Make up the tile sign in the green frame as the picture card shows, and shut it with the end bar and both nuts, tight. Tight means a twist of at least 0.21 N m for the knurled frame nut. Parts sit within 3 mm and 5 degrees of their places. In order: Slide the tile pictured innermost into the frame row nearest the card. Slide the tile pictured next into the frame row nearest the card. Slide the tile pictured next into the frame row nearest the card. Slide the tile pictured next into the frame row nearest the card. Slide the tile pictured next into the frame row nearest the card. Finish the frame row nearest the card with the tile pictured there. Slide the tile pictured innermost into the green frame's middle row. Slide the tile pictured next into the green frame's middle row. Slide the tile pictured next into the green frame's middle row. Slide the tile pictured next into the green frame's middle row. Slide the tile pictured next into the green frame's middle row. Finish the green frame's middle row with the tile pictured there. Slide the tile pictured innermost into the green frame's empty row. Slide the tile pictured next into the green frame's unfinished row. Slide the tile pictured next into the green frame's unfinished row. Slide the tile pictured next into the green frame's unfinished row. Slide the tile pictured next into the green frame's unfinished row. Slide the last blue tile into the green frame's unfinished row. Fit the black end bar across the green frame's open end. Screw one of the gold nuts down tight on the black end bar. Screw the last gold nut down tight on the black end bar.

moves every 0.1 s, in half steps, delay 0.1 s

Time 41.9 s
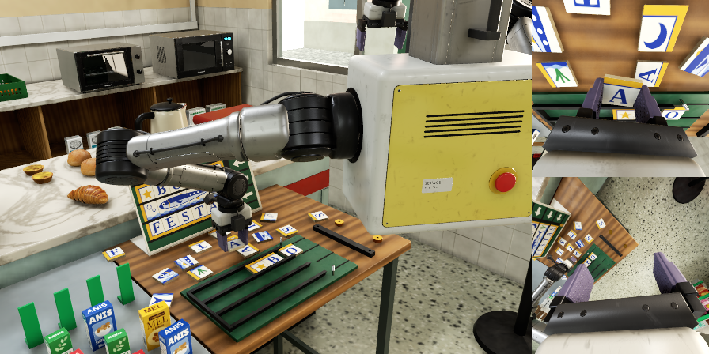C523 R573540571498598520599500511094e650521544 L478661523500600500585500553048e426578471

L622500531498488501500
L622502531500488500500
L622502531502486499500e563544590
L618504529500488500500
L602516526500490500500
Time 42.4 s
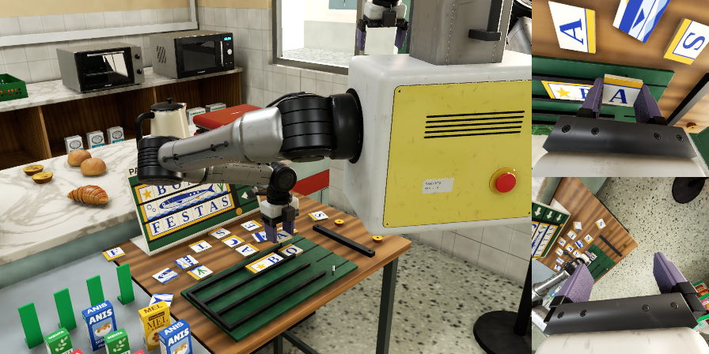C523 R573540571498598520599500511094e650521544 L510661532500600500578500562048e441590496

L583526520500492500500
L551526510500494500500
L526518506
L508510504
L503506500
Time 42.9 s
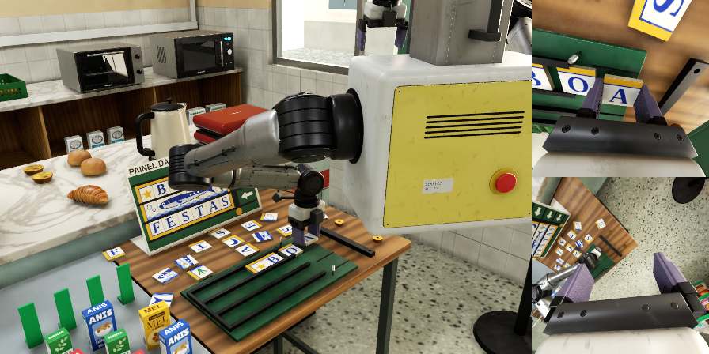C523 R573539571498598520599500511094e650521544 L523666535500600500575500566048e452598503

hold
hold
hold
L500508500
L502516499
L502516496
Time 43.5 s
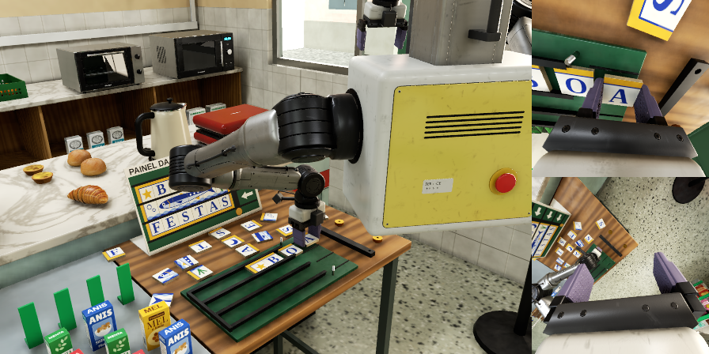C523 R573540571498598520599500511094e650521544 L523668535500600500575500566048e452599503

L499510496500498500515
L490504490499500498508
L479504481e481488487
L468504471500500500500e472486478
L463502468
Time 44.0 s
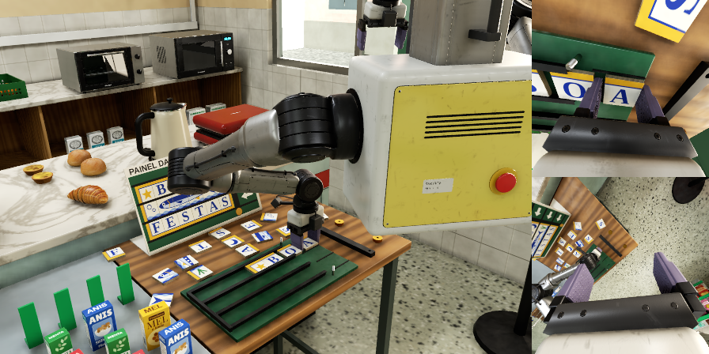C523 R574539571498598520599500511094e650521544 L521669532501600500575500566062e449598500

L459502463
L461502466
L469502473
L480502482
L490502490
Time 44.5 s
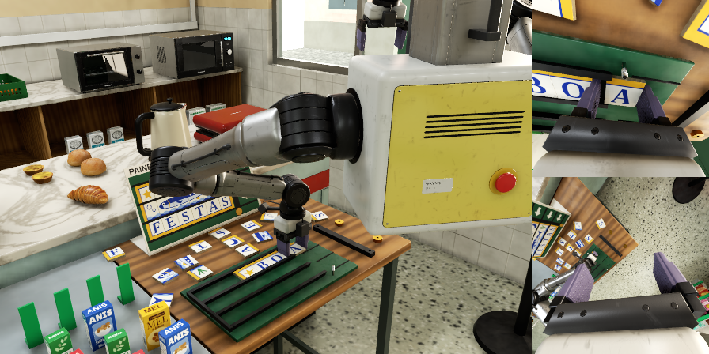C523 R573540571498598520599500511094e650521544 L512670524500600500575500566056e442595492

hold
hold
hold
L498476501
L493454505500500500504
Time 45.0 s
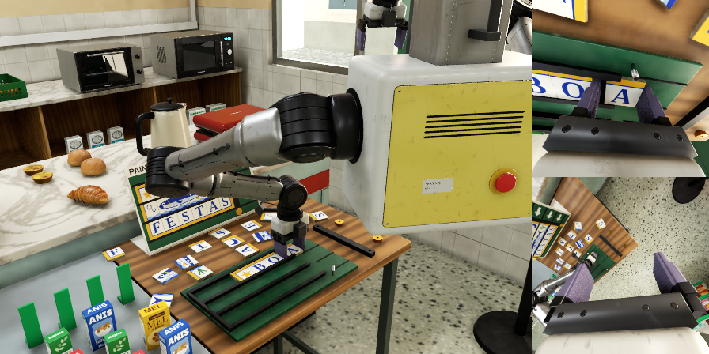C523 R573540571498598520599500511094e650521544 L511669523500600500575500566056e441594491

L469456522
L442474539500498500500
L416488554
L400496563500498500500e473460480
L392498569500498500500
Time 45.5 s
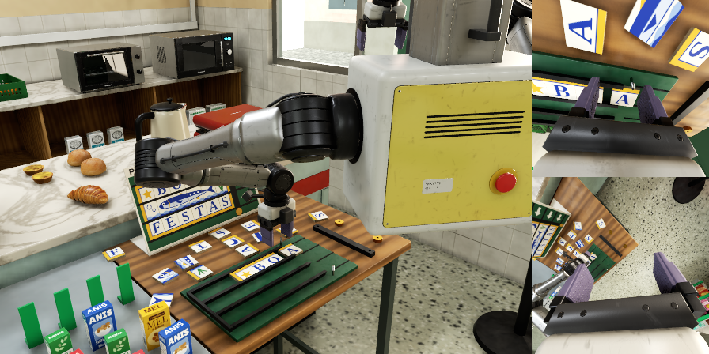C523 R573540571498598520599500511094e650521544 L497661532500600500574500567060e434585487

L390498570500498500500
L391500567500496500500
L396502564
L410514556
L429522545501498502500
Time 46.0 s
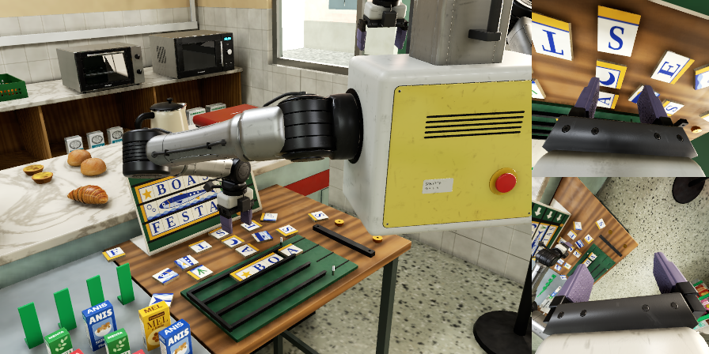C523 R573539571498598520599500511094e650521544 L468662550501600500573500569060e432582485

L455524529
L476518514
L492512506
hold
hold
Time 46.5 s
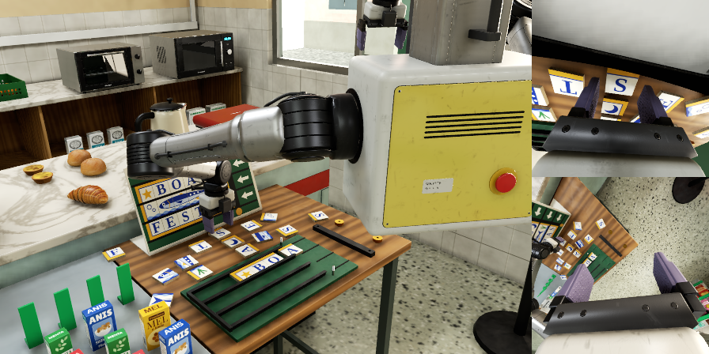C523 R573539571498598520599500511094e650521544 L459666555500600500572500569060e434584487

L500502500
L500502500
hold
hold
L500514500
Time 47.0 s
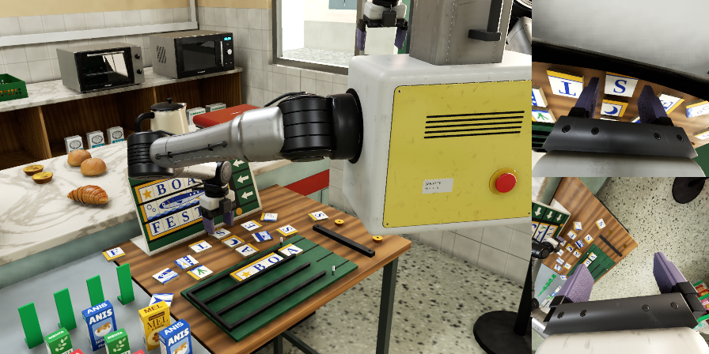C523 R573540571498598520599500511094e650521544 L459667555500600500572500569060e434584487

L500526500
L500528500
L499520498500500500479
L500512500
L500506500
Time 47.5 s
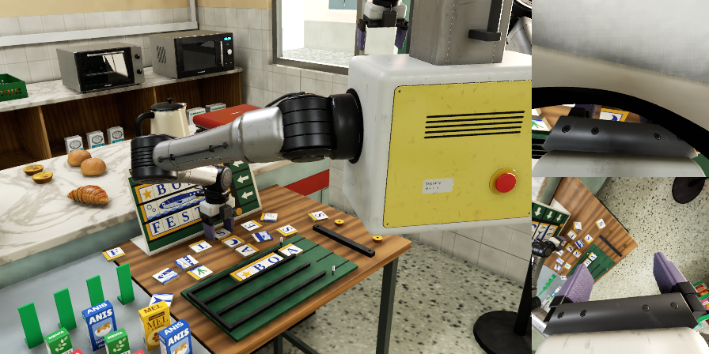C523 R573540571498598520599500511094e650521544 L459672555500600500572500569060e435587488

hold
hold
hold
hold
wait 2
L502472499e493480500
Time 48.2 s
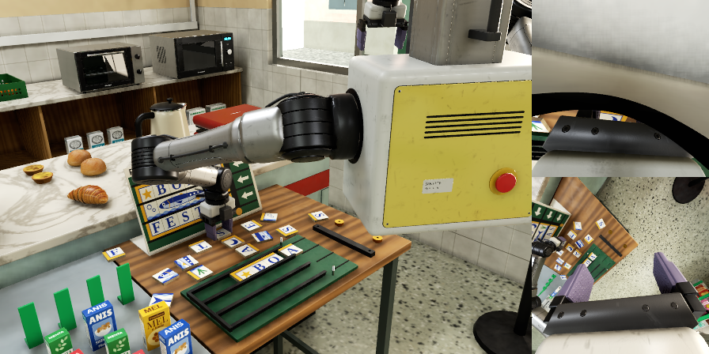C523 R573540571498598520599500511094e650521544 L459672555500600500572500569048e435587488

L510446498
L536440489
L572454477500502500500
L608476466
L628492459499502498500
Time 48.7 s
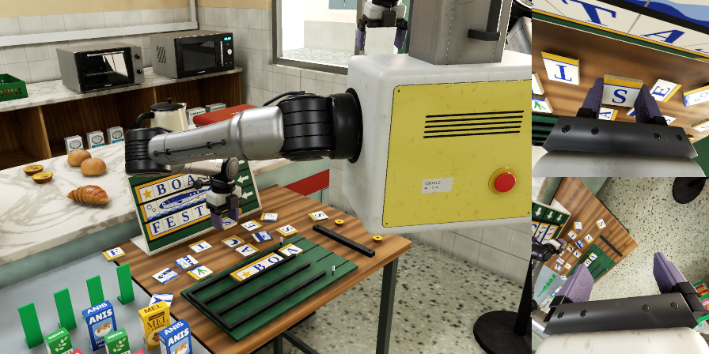C523 R573540571498598520599500511094e650521544 L470661552500600501573500569048e433582487

L635500456497502500500e527522535
L636500453498504501500e534522545
L635500456e542528549
L629506458e548536547
L613518462499502498500e553540544
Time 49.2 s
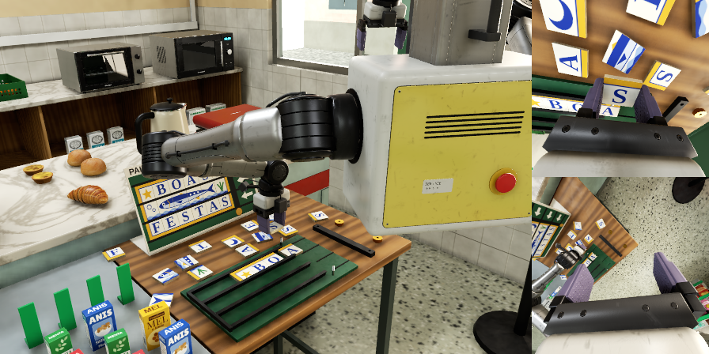C523 R573539571498598520599500511094e650521544 L506661541499600500574500567048e443590499

L591528470
L558526481500502500500
L529518489
L509510496
L502506499
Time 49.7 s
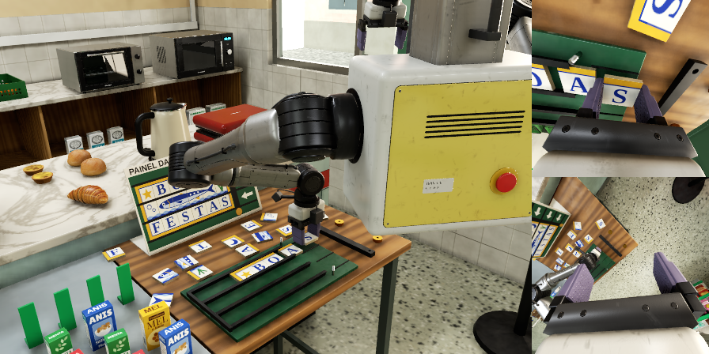C523 R573539571498598520599500511094e650521544 L523666535499600500575501566048e452597504

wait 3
L500500500
hold
hold
L500506500
L498514501
L500514500
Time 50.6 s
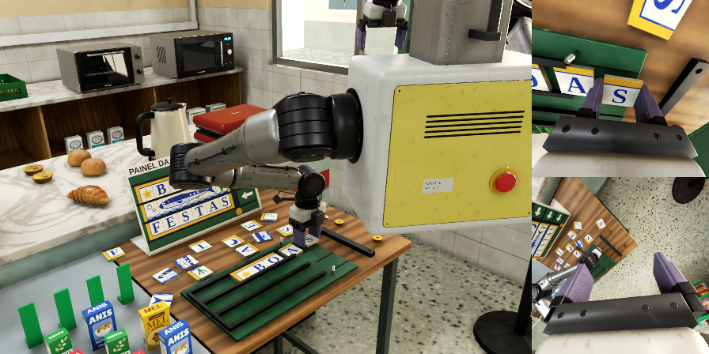C523 R573540571498598520599500511094e650521544 L524668535500600500575500566048e452598504

L499510498500500497515
L491504491500500497508
L478500483500500500500
L469500473
L463500468
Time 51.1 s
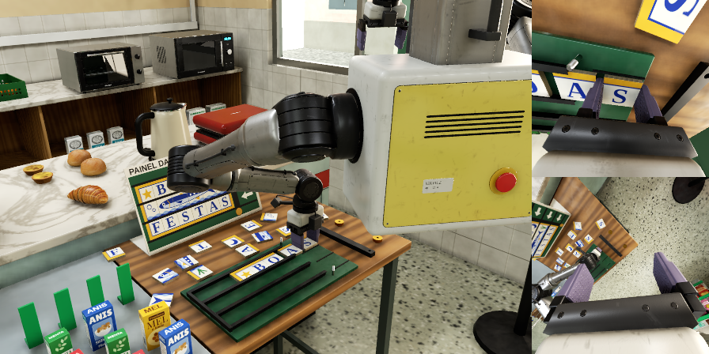C523 R573539571498598520599500511094e650521544 L520669532500600500575500566055e449597500

L460500464
L463500468
L472500474
L480502482
hold
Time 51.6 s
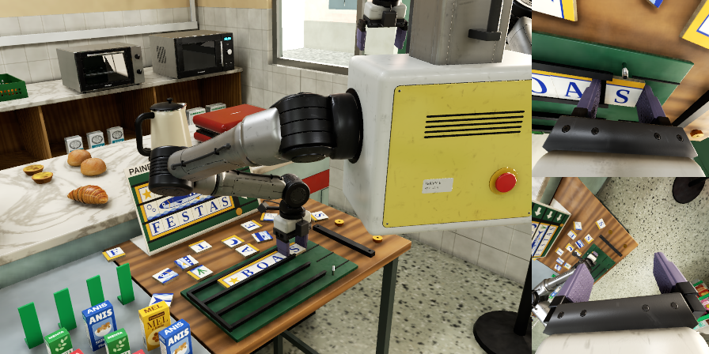C523 R573540571498598520599500511094e650521544 L512669524500600500575500566056e441595492

L496500498
hold
hold
hold
L498476501e495482506
L493454505500500500504
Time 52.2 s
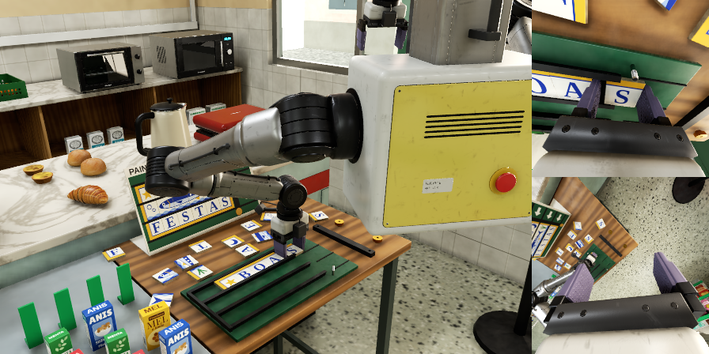C523 R573540571498598520599500511094e650521544 L511669524500600500575500566056e441594492

L468456517
L439476528
L413490539
L397496548500502500500
L391500554
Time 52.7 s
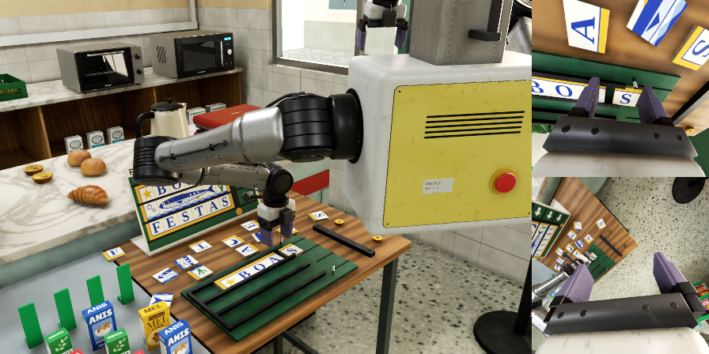C523 R573540571498598520599500511094e650521544 L493661532500600500575500566060e433585485

L395504552e482470481
L409512544e489482488
L425520536e495494493
L452522522
L476518512
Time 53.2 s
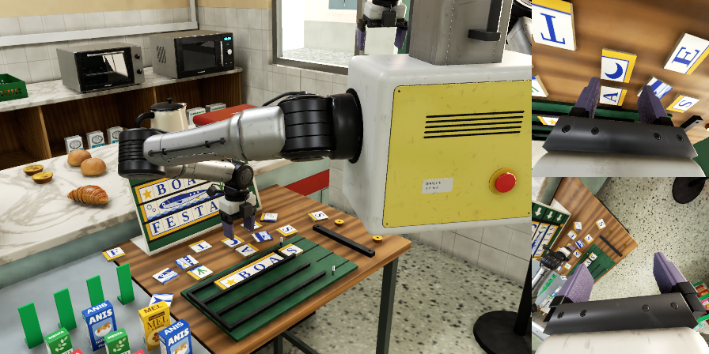C523 R573539571498598520599500511094e650521544 L472664542500600500576500565060e431581482

L492510506
L498506501
hold
hold
hold
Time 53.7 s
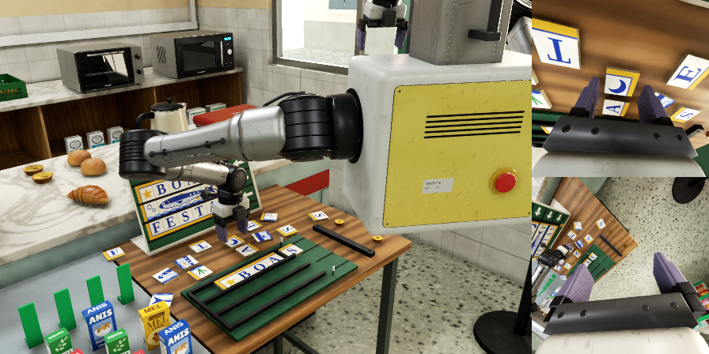C523 R573540571498598520599500511094e650521544 L470666543500600500576500565060e431582482

L500516500
L500528500
L500528500
L500520500500500500479
L500512500
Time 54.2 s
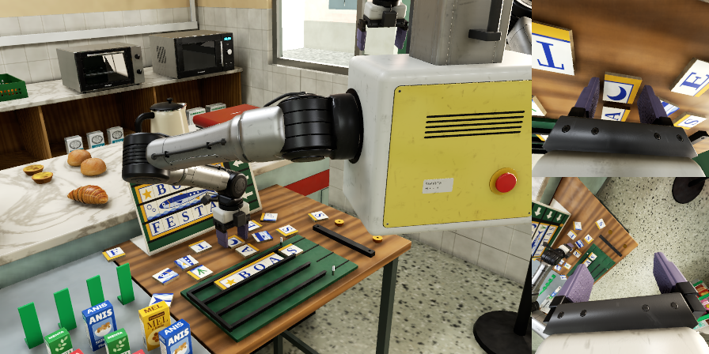C523 R573540571498598520599500511094e650521544 L470672543500600500576500565060e432584483

L500506500
hold
hold
hold
hold
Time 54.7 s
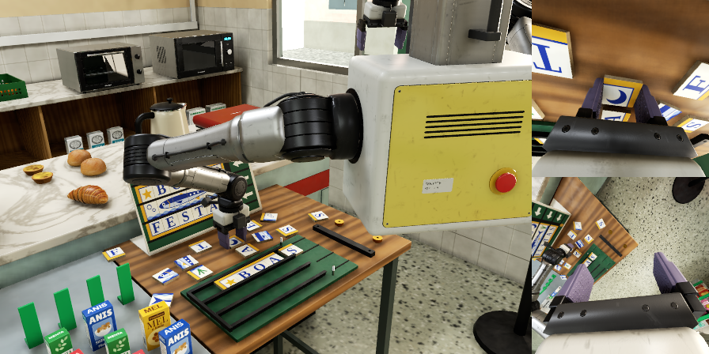C523 R573540571498598520599500511094e650521544 L470672543500600500576500565048e432585484

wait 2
L503472500
L507446500
L529440496
L558454489
L590474486
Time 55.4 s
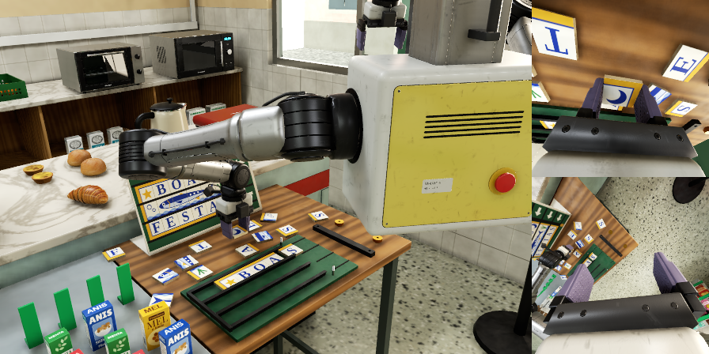C523 R573540571498598520599500511094e650521544 L477662542500600500576500565048e431581483

L608492483e528518544
L612500482e537522552
L612500482e542528553
L611502481e548532554
L608506483500498500500
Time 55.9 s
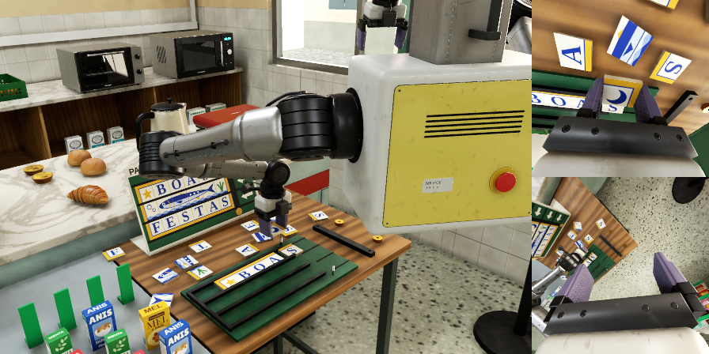C523 R573540571498598520599500511094e650521544 L509661537500600500575500566048e441588496

L593516486
L575526489
L547526491
L525518494
L509510499
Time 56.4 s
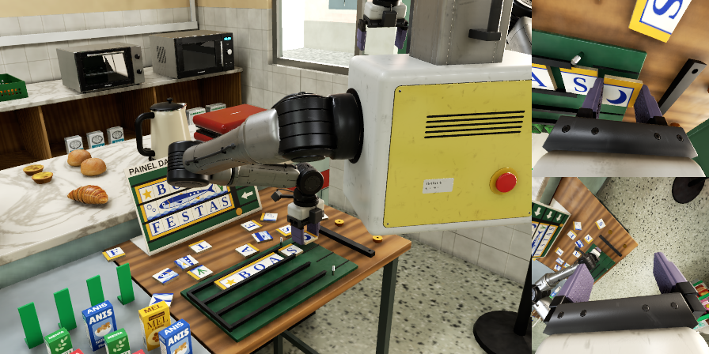C523 R574539571498598520599500511094e650521544 L523666535500600500575500566048e451596504

L503506500
hold
hold
L498500501
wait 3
L499508498
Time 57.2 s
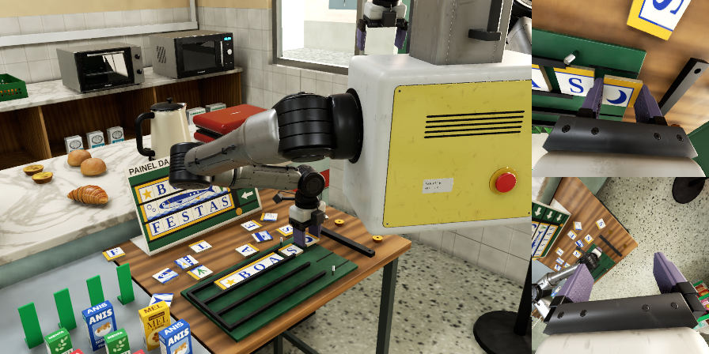C523 R573540571498598520599500511094e650521544 L524667535500600500575500566048e452597504

L499514498
L500514500499500498500
L497510500499500498514
L489504491500500500508
L475502478
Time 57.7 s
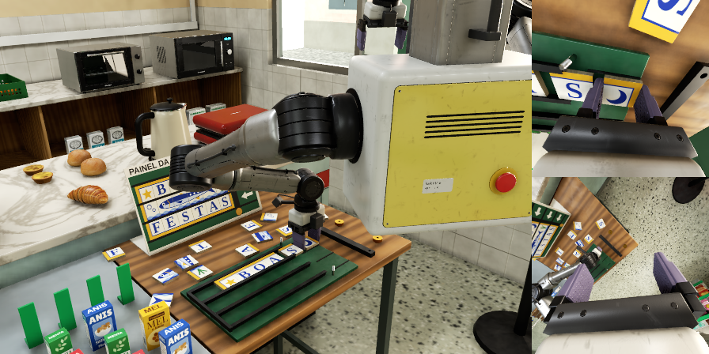C523 R574539571498598520599500511094e650521544 L523669534500600500575500566048e451598503

L463500468e468486471
L455500461e461482466
L454500459
L455500461
L465500468
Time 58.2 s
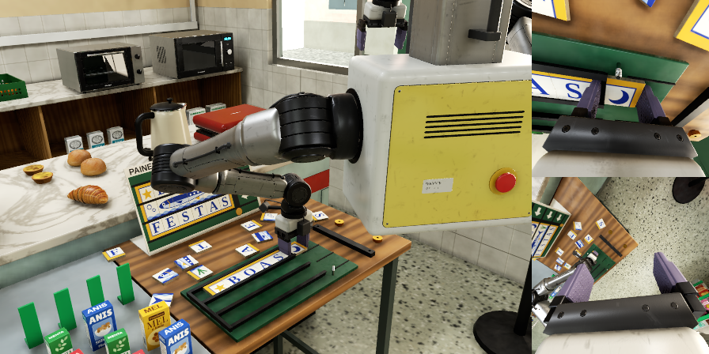C523 R573540571498598520599500511094e650521544 L512669525500600500575500566056e442594493

L478500479
L490500490
L496500498
hold
hold
hold
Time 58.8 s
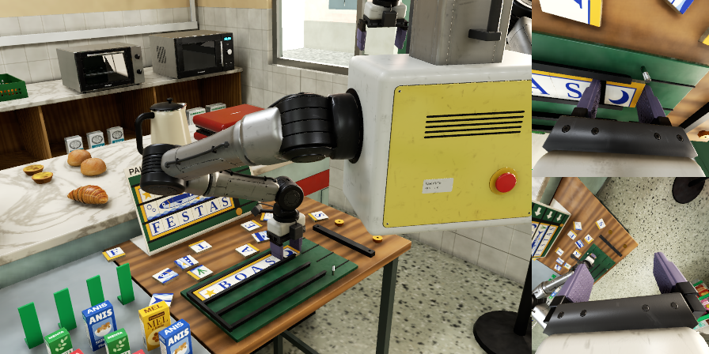C523 R573540571498598520599500511094e650521544 L508669522500600500575500566056e439593490

L500494500491500511500
L497488500483500522500
L496488498483500522500
L493492493486500515500
L488496489491500509500
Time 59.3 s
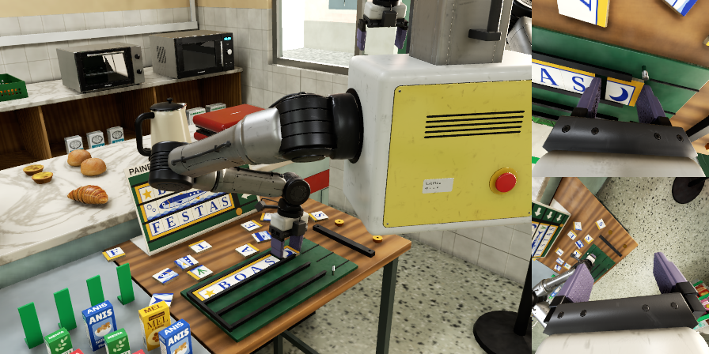C523 R574539571498598520599500511094e650521544 L508667521487599489574517565056e443593496

L488500489
L488500489
L488500489
L489500491
L493500493
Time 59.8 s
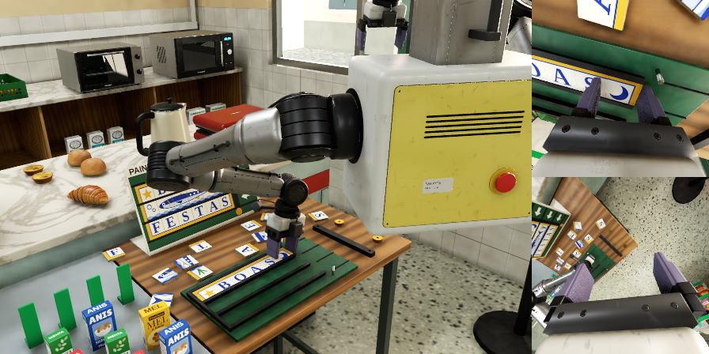C523 R573539571498598520599500511094e650521544 L504667518486598487574519565057e441592493

L499500498
L501500502
L501500502
L501500502
hold
hold
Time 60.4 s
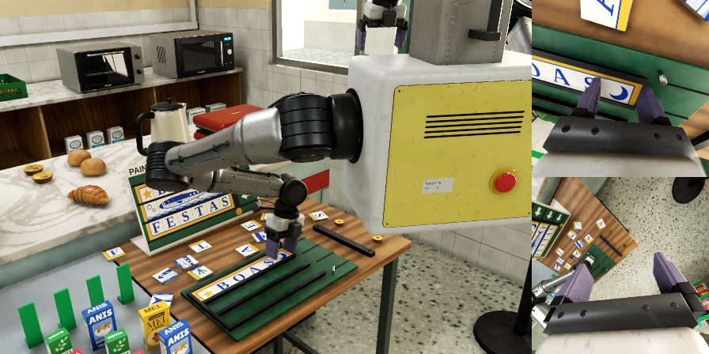C523 R573540571498598520599500511094e650521544 L504667518486598487573519565056e441593493

L500474500e495484503
L500452503500502500504e491474504
L497454520502508499500e493472507
L494472541502516496500
L492486579503530493500
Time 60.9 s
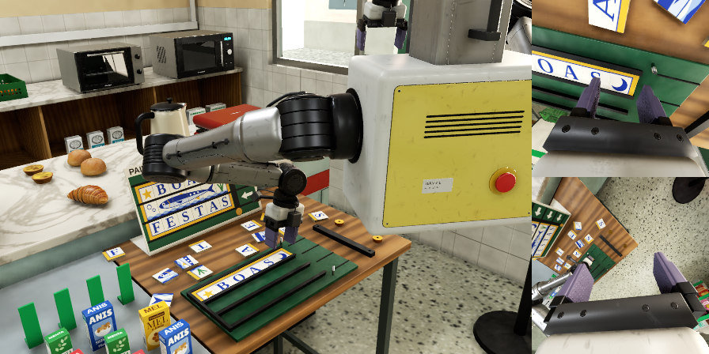C523 R573539571498598520599500511094e650521544 L504659522486598489578518561060e440587495

L488496611504544492500
L486498632506552491500
L484500634505554489500e528484544
L485500635504554488500e532484546
L486500632504554488500e538490547
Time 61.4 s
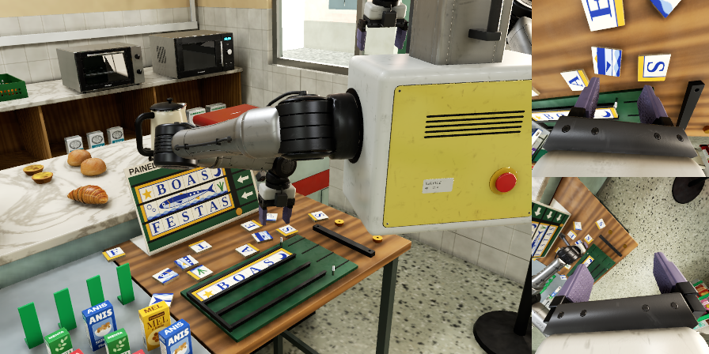C523 R573540571498598520599500511094e650521544 L500658555492600497598508521060e446583505

L487502621504550488500e541496544
L489508603502542489500
L490524573501530494500
L494538543500518497500
L498536518500510497500
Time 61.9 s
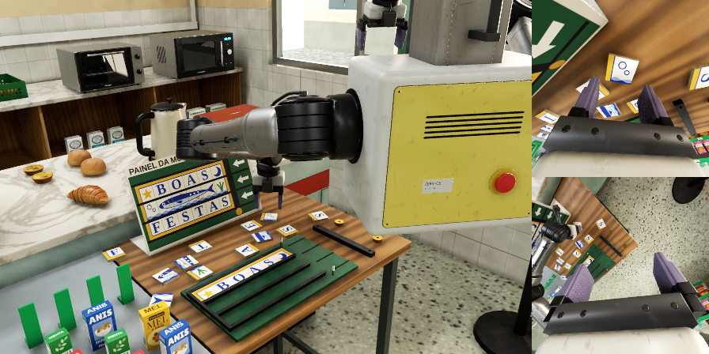C523 R573539571498598520599500511094e650521544 L497664579500600499599500486060e457585515

L501526504
L500514500
L500508500
hold
hold
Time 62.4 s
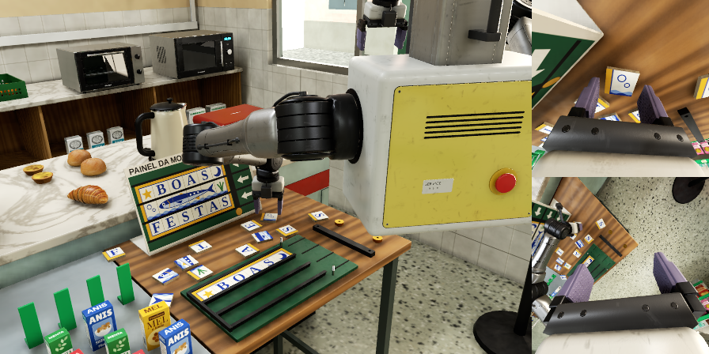C523 R573540571498598520599500511094e650521544 L497666580500600500599500486060e458588515

hold
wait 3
L500514500
L500526500500498500500
L502528499
L500518500501500502479
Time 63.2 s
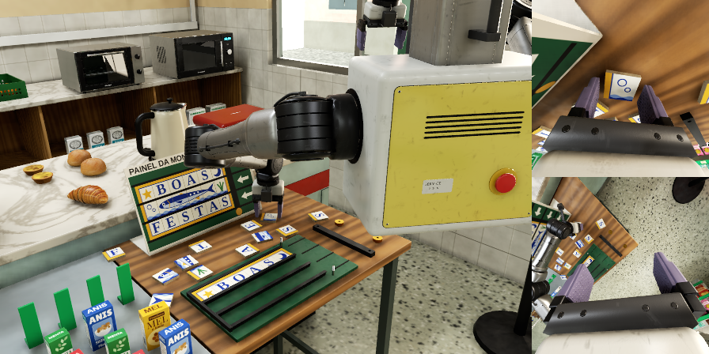C523 R574540571498598520599500511094e650521544 L497671580500600500599500486060e460590515

L500510500
L498506501
hold
hold
hold
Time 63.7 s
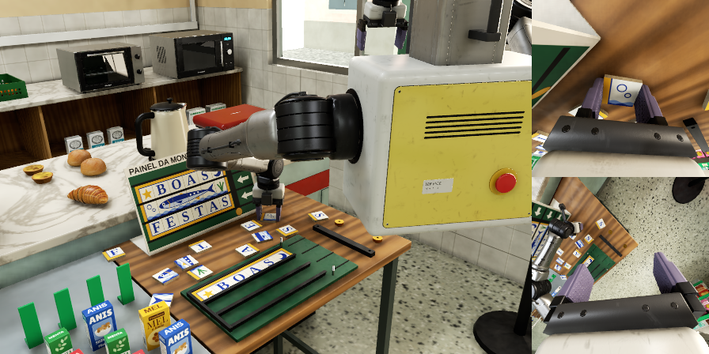C523 R573540571498598520599500511094e650521544 L497672580500600500599500486048e461591515

hold
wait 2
L500472497
L505446489500496500500
L517442466500484500500e465466485
L533456433499472498500e462476478
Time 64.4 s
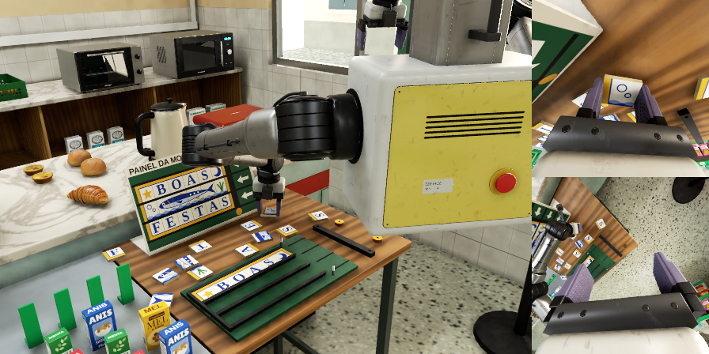C523 R573539571498598520599500511094e650521544 L498664577499600501600501491048e456586514

L552476400499460498500e461490469
L560492380500452500500e467506467
L562502373500448500500e475516468
L564502372497448500500
L565502374497448500500
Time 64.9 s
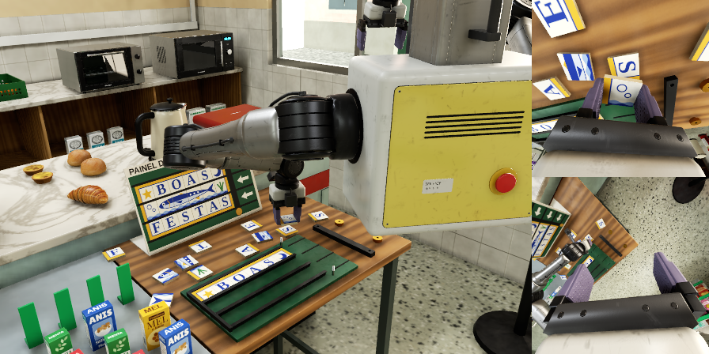C523 R573539571498598520599500511094e650521544 L515660543500600500593500538048e448588505

L563506377499448498500
L554518393500456500500
L542528414500464500500e514542488
L528526446499476498500
L515518472499488498500
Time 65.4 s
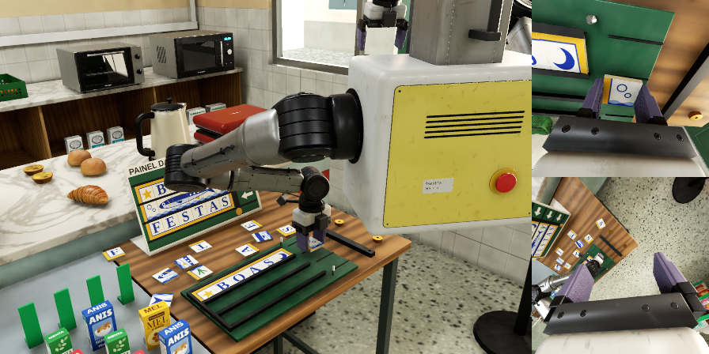C523 R574540571498598520599500511094e650521544 L527665522500600500576500565048e450598501

L505510489
L500506497
L500504500500500500500
hold
hold
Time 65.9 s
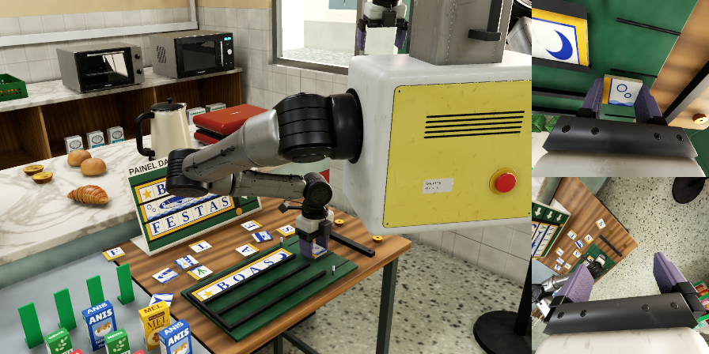C523 R573540571498598520599500511094e650521544 L527667520500600500575500566048e450600500

hold
L500508500
L499516498
L499516498
L499510498500500500514
L493504493500500500508
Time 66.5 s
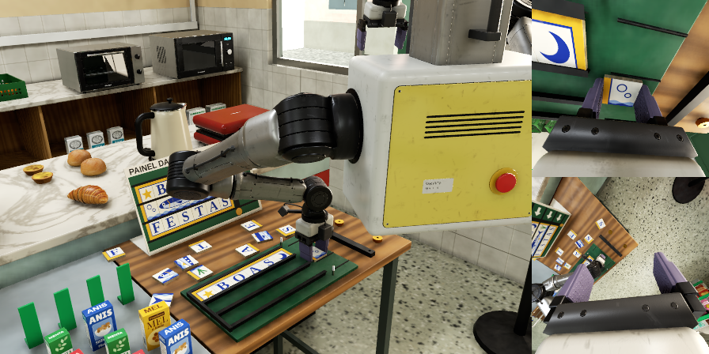C523 R573539571498598520599500511094e650521544 L527669520500600500575500566048e451601500

L481502484
L473502475
L469500473
L474500477
L482500485
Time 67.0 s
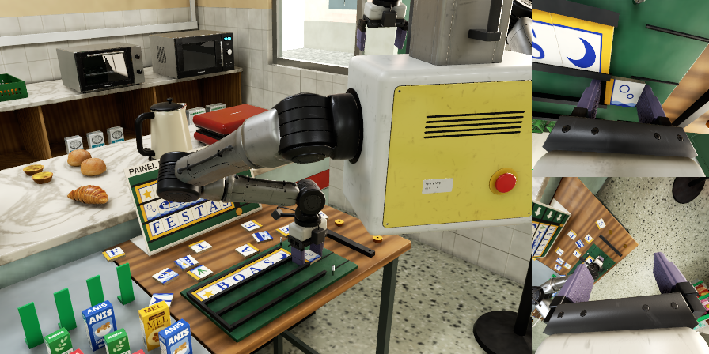C523 R573540571498598520599500511094e650521544 L521670514500600500575500566056e445600494

L493500493
hold
hold
L497476500
L490454500500500500504
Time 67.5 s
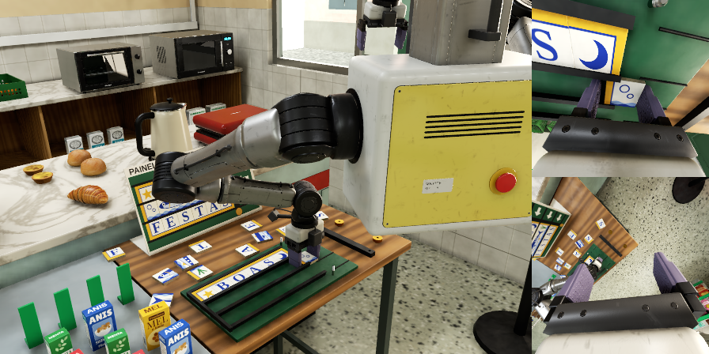C523 R574540571498598520599500511094e650521544 L520666513500600500575500566056e444599493

L461456496500498500500e466460480
L427474490500496500500e449452452
L396490485500496500500e434444424
L378498483500496500500e433440405
L368500483500496500500e440436398
